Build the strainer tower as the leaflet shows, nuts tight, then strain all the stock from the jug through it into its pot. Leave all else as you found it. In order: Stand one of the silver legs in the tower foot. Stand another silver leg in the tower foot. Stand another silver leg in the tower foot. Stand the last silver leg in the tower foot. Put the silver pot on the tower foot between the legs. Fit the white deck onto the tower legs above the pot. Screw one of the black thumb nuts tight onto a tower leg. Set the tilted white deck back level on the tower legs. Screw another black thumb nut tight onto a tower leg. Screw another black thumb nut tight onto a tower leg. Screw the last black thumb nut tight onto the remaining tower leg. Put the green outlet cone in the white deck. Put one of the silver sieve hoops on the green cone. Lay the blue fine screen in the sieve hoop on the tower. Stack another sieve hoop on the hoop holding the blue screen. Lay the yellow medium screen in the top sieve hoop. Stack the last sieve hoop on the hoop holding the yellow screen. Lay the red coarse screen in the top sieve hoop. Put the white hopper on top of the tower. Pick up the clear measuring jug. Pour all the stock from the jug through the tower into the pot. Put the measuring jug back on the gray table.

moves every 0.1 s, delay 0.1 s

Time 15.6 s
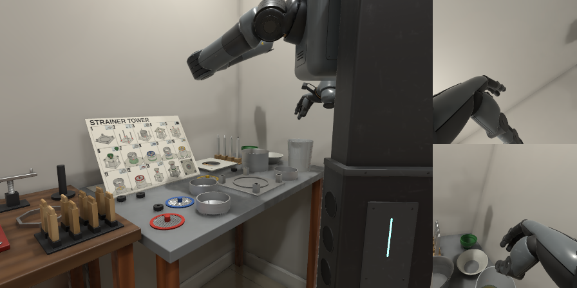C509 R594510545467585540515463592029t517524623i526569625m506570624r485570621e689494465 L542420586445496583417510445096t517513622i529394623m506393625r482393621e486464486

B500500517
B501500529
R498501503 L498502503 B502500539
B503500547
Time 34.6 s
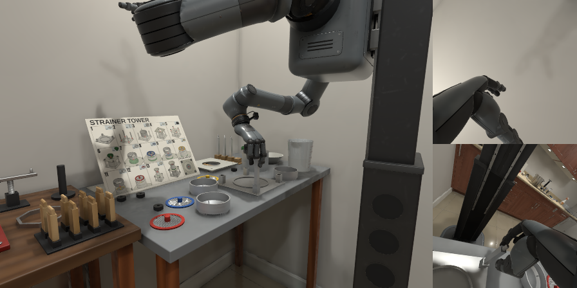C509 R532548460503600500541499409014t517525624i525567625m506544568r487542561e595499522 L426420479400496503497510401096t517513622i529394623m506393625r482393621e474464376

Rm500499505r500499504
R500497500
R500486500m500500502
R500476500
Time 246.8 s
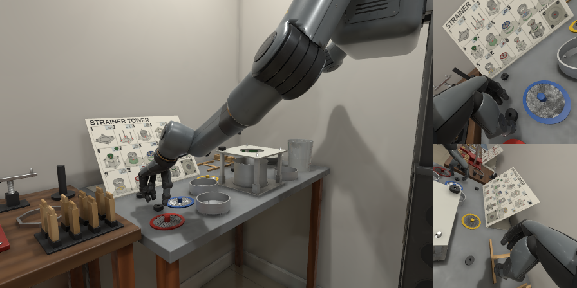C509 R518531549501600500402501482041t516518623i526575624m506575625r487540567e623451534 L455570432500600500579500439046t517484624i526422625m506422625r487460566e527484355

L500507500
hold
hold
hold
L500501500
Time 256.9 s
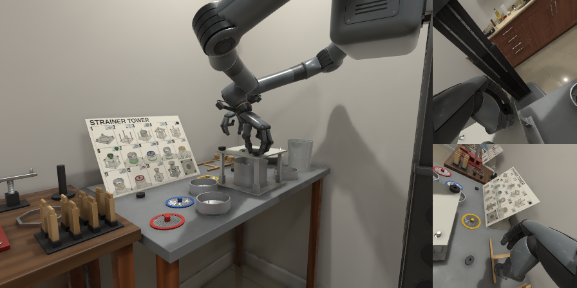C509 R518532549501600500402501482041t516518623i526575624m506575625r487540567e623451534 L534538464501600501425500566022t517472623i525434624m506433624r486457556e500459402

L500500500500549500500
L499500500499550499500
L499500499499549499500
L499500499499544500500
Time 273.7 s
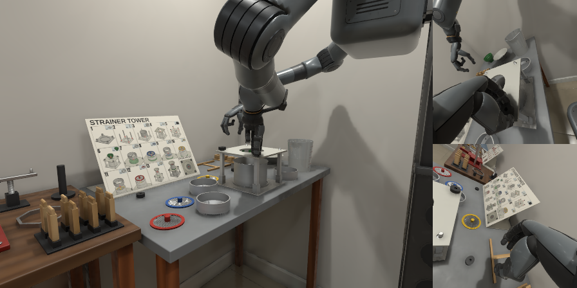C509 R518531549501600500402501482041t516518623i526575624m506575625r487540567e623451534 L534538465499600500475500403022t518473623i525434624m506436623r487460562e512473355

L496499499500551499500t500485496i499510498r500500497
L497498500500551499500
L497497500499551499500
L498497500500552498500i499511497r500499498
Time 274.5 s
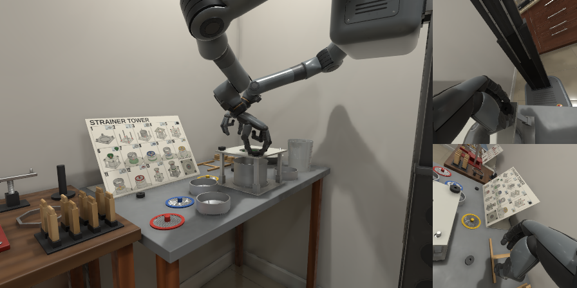C509 R518532549501600500402501482041t516518623i526575624m506575625r487540567e623451534 L534538465501600502402500521022t517472623i525433625m506435624r487459558e493452392

L499497501499552500500
L499497501499551499500
L498498501500552499500
L498498500500550500500
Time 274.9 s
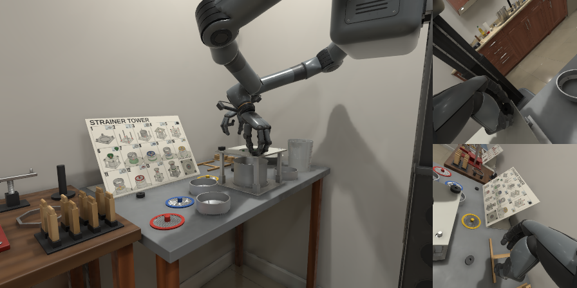C509 R518531549501600500402501482041t516518623i526575624m506575625r487540567e623451534 L534538465502600501445501584022t516472623i525433625m506435624r487458557e499452410

L498498500500545500500
L499499500499538500500
L499499500499523500500
hold
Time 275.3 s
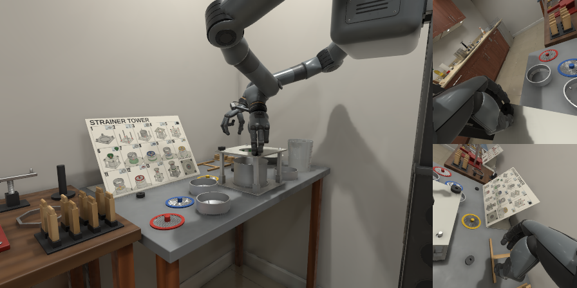C509 R519531549501600500402501482041t516518623i526575624m506575625r487540567e622451534 L535538465502600500505500600022t516472623i525434625m506435624r487458557e504450419

hold
L499498500500500501500t502489498i499508498m500506498
L499497500501501502500t501496499i500502499m500502499
L499496500501501502500t500501500i500499500m500499500
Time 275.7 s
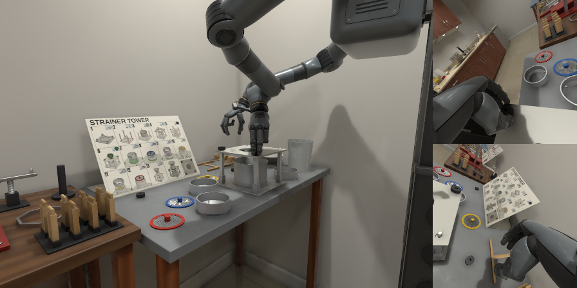C509 R518531549501600500402501482041t516518623i526575624m506575625r487540567e622451534 L534538465502600500508500600022t516473623i525434625m506435624r487458557e504450420

L499496500500498502500i500498500m500499500
L500497500500483501500t500501500i500498500m500498500e497499497
L500499500501467501500t500502500i500497500m500498500
L500500499500455501500t500504500i500495500m500495500r500501501
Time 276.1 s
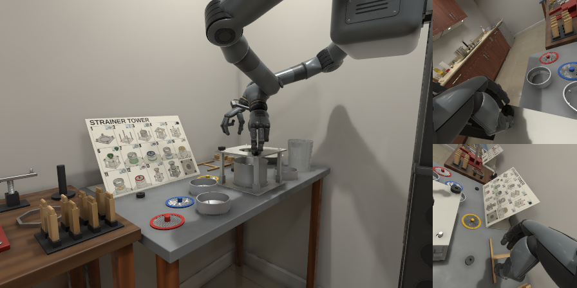C509 R519531549501600500402501482041t516518623i526575624m506575625r487540567e622451534 L534537465499600500492500600026t516474623i525432625m506432624r487458557e503449420

L500501499500449500500t501504500r500501505
L500501499501448500500r500502506e487507468
L500501499501447501500r500501506
L501501499500447501500r500500505
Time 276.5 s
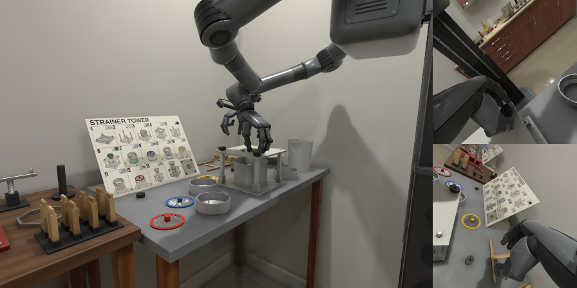C509 R518531549501600500402501482041t516518623i526575624m506575625r487540567e623451534 L534537465499600500425499567035t516478623i526428625m506427625r487460562e499452409

L501501499500447500500e488503455
L500501500501447501500r500500502
L500501500501446501500t500501501r500500501
L500501499501447501500
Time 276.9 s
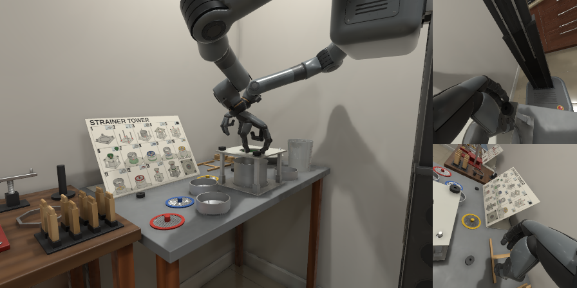C509 R518532549501600500402501482041t516518623i526575624m506575625r487540567e623451534 L533537465499600499400499492035t516479623i526427625m506427625r487460566e494454390

L499501499501447502500
L500501500501449502500
L502501501501453501500e519522458
L503501501501454501500
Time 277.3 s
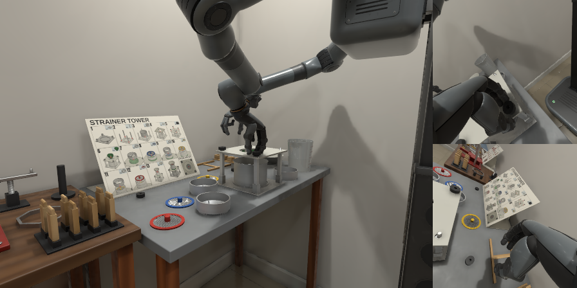C509 R518531549501600500402501482041t516518623i526575624m506575625r487540567e623451534 L532537465500600498435499424036t516479624i526427625m506427624r487460566e495455370

L504500501501452501500
L504500501502450502500e558552468
L503499501501449503500e567553479
L501499501501450503500
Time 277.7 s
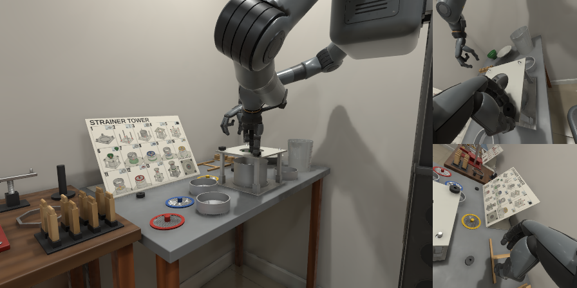C509 R518531549501600500402501482041t516518623i526575624m506575625r487540567e623451534 L533537465502600499502499400036t516479624i526427625m506427624r487460566e512473355

L501499502501455502500
L501499502500468502500
L500499501500485502500
L500500500500496501500
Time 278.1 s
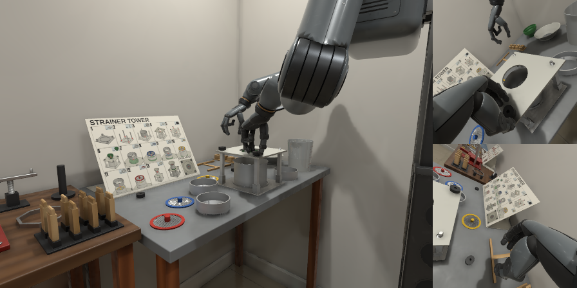C509 R519531549501600500402501482041t516518623i526575624m506575625r487540567e623451534 L533537465501600500556499417036t516480624i526427625m506427624r487460566e536489354

hold
hold
L502500500t500493500i500505500m500505500
L503502499500501501500
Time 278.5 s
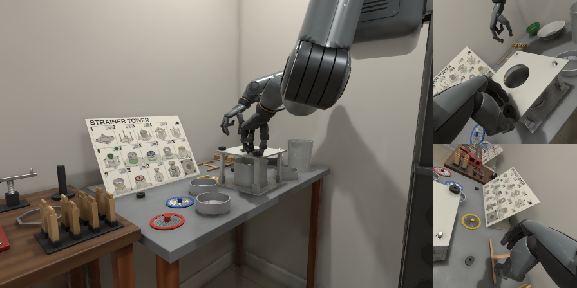C509 R518531549501600500402501482041t516518623i526575624m506575625r487540567e623451534 L532537465501600500557500418036t516479624i526427625m506428624r487460566e538489354

L503503498500502501500t500498500i500505500m500505500
L502502499500502501500i500505500m500505500
L500501500500511500500t501494499i500501500m500501500
L499501500500525499500t502487497i500504499m500503499r500500498
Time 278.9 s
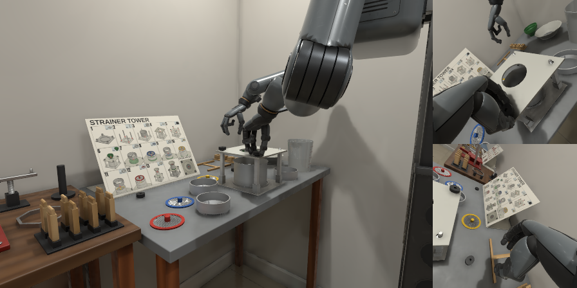C509 R519531549501600500402501482041t516518623i526575624m506575625r487540567e623451534 L534538465499600500550500414026t516476624i525433625m506434625r487460566e536488353

L498501499500538499500t502482495i500506498m500505497r500500497
L498500499500546499500t501482495i499508498m500506497
L497500499499550499500t500484495r500500497
L497500499499550498500t500484495i499510497m500508497r500500497
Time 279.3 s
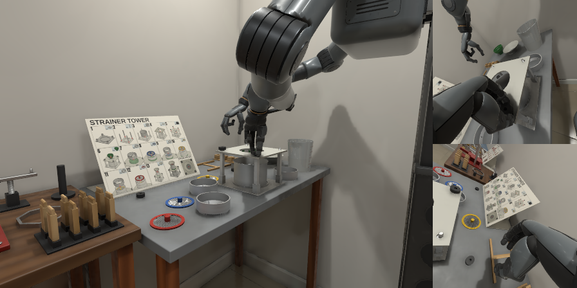C509 R519531549501600500402501482041t516518623i526575624m506575625r487540567e623451534 L534538465499600500497500400022t518472623i525433624m506434624r487459564e520479352

L496500499499550498500
L496499499499551498500r500500497
L497498500500551499500
L498498500500551498500
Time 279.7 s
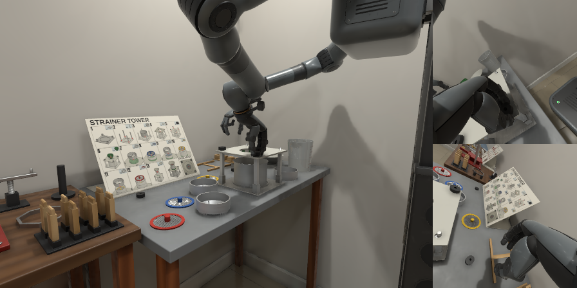C509 R519531549501600500402501482041t516518623i526575624m506575625r487540567e623451534 L534538465499600500429499430021t517472623i525433624m506435623r487459560e496457367

L499497501500552498500r500499498
L499497501500552498500
L499497501499552499500
L499497501499552499500t500484496m500508498r500499499
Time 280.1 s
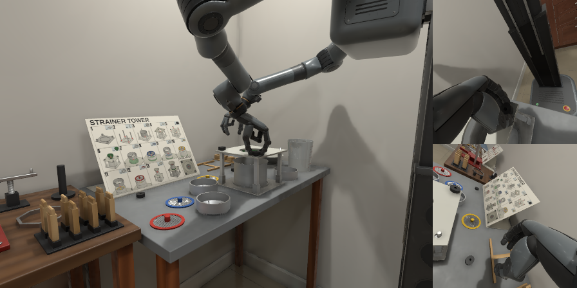C509 R518531549501600500402501482041t516518623i526575624m506575625r487540567e623451534 L534539465500600502400500500021t517471623i525433624m506434624r487459558e492452386

L499497500499551499500
L499498500500552499500
L499498500500544499500
L499498500499529500500
